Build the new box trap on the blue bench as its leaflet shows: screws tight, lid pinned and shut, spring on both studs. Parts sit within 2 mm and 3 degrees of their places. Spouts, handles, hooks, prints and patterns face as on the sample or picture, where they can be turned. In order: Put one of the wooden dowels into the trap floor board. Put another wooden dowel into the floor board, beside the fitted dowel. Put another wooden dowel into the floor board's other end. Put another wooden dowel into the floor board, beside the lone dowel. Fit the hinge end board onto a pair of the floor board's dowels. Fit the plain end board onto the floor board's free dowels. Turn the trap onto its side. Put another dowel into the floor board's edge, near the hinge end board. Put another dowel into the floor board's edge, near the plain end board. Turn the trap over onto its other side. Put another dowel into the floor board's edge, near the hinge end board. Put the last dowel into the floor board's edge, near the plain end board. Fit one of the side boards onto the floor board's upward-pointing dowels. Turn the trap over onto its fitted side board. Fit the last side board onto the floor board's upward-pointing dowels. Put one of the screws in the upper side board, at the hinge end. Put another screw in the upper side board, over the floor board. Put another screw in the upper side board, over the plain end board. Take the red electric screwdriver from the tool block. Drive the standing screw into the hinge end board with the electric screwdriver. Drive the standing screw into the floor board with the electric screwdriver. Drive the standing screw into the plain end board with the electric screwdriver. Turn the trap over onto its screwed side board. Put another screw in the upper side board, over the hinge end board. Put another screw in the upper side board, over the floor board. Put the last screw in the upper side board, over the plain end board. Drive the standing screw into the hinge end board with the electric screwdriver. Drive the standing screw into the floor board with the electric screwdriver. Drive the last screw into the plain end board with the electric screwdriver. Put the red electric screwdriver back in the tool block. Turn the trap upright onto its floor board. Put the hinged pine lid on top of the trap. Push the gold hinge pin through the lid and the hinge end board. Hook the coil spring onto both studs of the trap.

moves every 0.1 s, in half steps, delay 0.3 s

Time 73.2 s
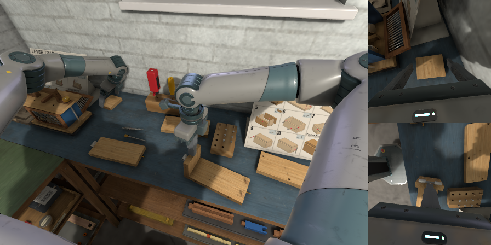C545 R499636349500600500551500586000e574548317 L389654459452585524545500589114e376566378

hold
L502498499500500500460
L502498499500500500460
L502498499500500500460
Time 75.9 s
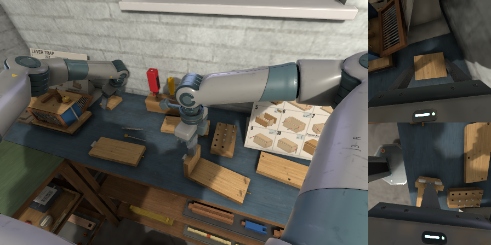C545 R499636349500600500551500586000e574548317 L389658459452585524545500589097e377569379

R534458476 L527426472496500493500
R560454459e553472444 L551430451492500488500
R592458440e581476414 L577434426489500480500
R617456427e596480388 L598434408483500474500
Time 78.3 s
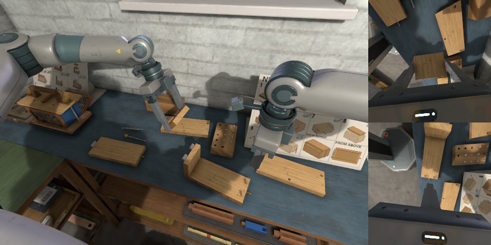C545 R542617323500600500551500586000e607542268 L488619373535591478549503587097e379552378

L623552389482500464500e570592502
L623554389482500466500e571602498
L622558390482500466500e577606491
L620556393482498466500e579608484
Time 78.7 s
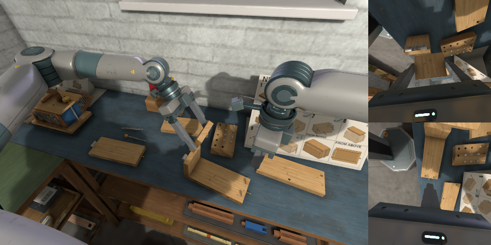C545 R543617323500600500551500586000e607543268 L510625354551580468550502586097e389563380

L612554400483498468500e575604479
L601548410485498469500
L575536429490500476500
L551526449492500484500
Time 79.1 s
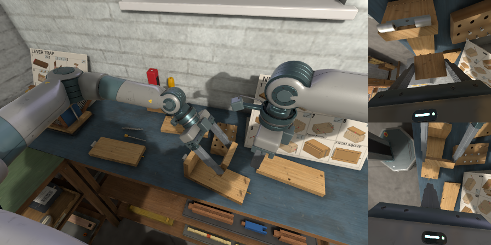C545 R543617323500600500551500586000e607543268 L530634337564566461551501586097e402578379

L527512472
L512506485
hold
L499500498499500498500
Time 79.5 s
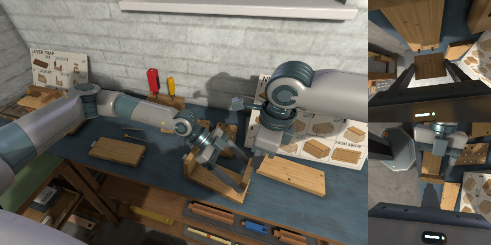C545 R543617323500600500551500586000e607543268 L542640326572555457551500586097e412592375

hold
hold
hold
hold
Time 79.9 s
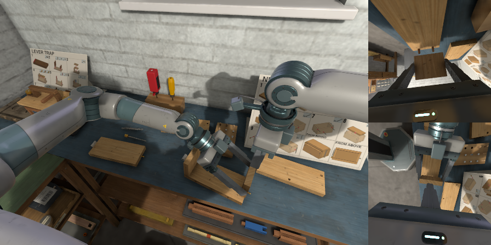C545 R543617323500600500551500586000e607543269 L544641324573553457551500586097e413594375

hold
R496498499 L495496497
L494496496
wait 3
L494502494
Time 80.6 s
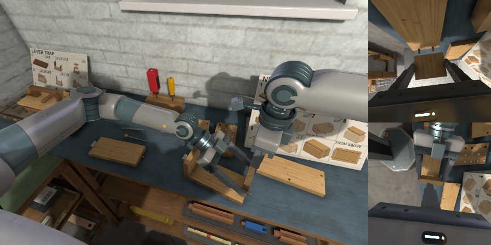C545 R542617323500600500551500586000e606543269 L543641324573553457551500586097e413594375

L492508490
L492512490
L496512493
L497510497
L497510497
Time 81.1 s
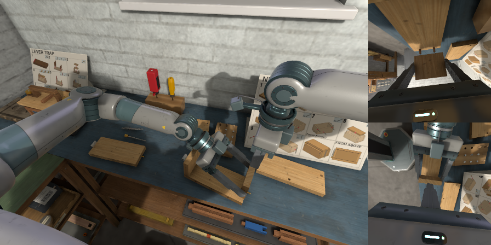C545 R542617323500600500551500586000e606543269 L543642324573553457551500586097e412594375

hold
hold
L497500499
hold
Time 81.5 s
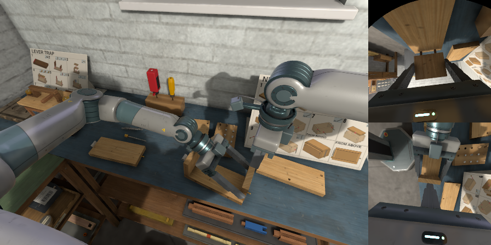C545 R542617323500600500551500586000e606543269 L543644323573553457551500586097e412596374

hold
L497506499
L497512499
L497518499
L497524499
R497498499 L497526499
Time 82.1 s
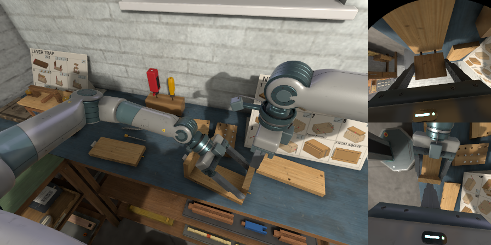C545 R542617323500600500551500586000e606543269 L543644323573553457551500586097e412596374

L497528499
L497526499
hold
hold
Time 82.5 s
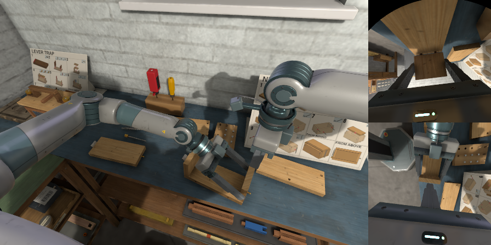C545 R542617323500600500551500586000e606543269 L543646323573553456551500586097e412598374

hold
L497516499
L497510499
L497504499
L497498499500500500500
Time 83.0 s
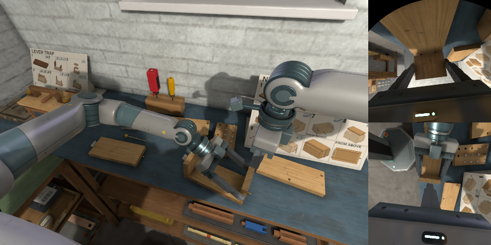C545 R542617323500600500551500586000e606543269 L543646323573552456551500586097e412599373

hold
L497498499500500500516
hold
hold
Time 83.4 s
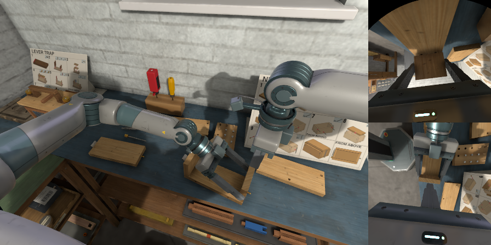C545 R542617323500600500551500586000e606543269 L543646323573552456551500586097e412599373

hold
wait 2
R497512499 L497484497
R497528499 L497470497
R497554497 L497448499
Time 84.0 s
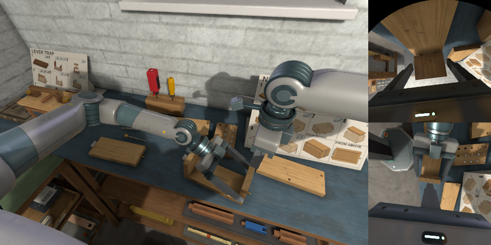C545 R542617323500600500551500586000e606542269 L543646323573552456551500586113e412599373

R497572497 L497434499
R497570499e502534512 L495428497e500450513
R497556499e501524510 L491432499
R496532499 L476448504
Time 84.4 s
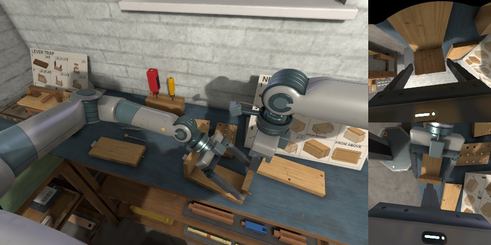C545 R542623323500600500551500586000e607545269 L542641323573552456551500586113e412596374

L458466512
L433484520
R497498499 L418492525
L423496523
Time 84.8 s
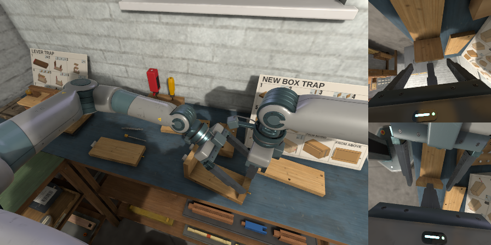C545 R542632323500600500551500586000e607549271 L541631324573553457551500586113e411588376

L440498516
L466500507500500500500
L484500501
hold
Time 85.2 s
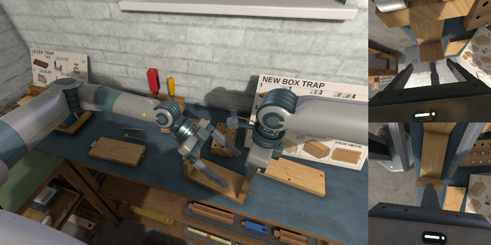C545 R542632323500600500551500586000e607550271 L529629328573552457551500586113e398587378

hold
hold
R496506499
R496514499
R496520499
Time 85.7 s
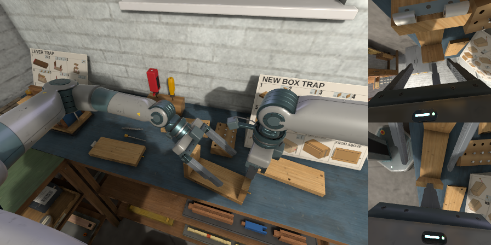C545 R542632323500600500551500586000e607550271 L526629329573552457551500586113e394588378

R498522501
R497520499
R497526499
R497534499
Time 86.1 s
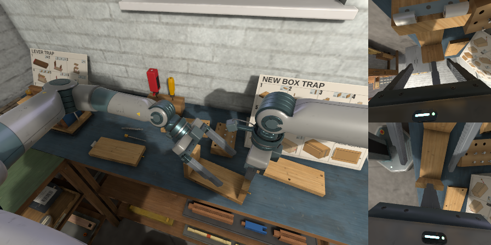C545 R542634323500600500551500586000e607551272 L526629329573552457551500586113e394588378

R497538499
R497540499
R497540499
R497538499
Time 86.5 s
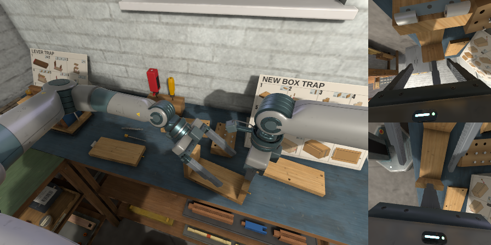C545 R542635323500600500551500586000e607551272 L526629328573552457551500586113e394588378

hold
hold
R497530499 L501490502
R497520499 L501480502
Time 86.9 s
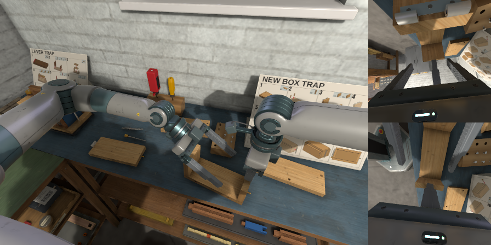C545 R542636323500600500551500586000e607552272 L526629328573552457551500586113e394588378

R497504499 L501460502
R497486499 L500448500
R497476499 L497448499
R497470499 L497458497e499470504
R496476495 L494474496
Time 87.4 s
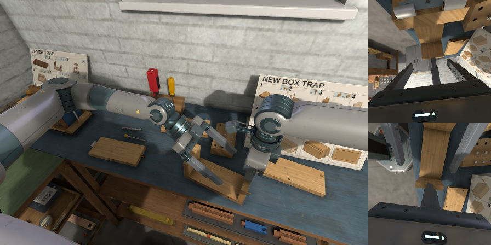C545 R542636323500600499551500586000e607552272 L526626329573552457551500586113e394587378

L496486495
hold
hold
hold
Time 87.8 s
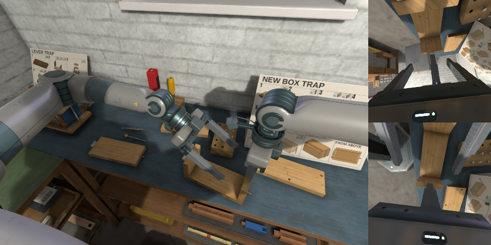C545 R542633324500600500551500586000e607550272 L526620329573552457551500586113e394581379

hold
B497497500
B490489500
B479478500
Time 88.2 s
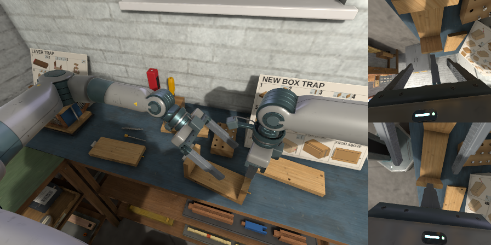C545 R542632323500600500551500586000e607550271 L526619329573552457551500586113e394581379

B469468500
B463461499
B461459499
B463462499
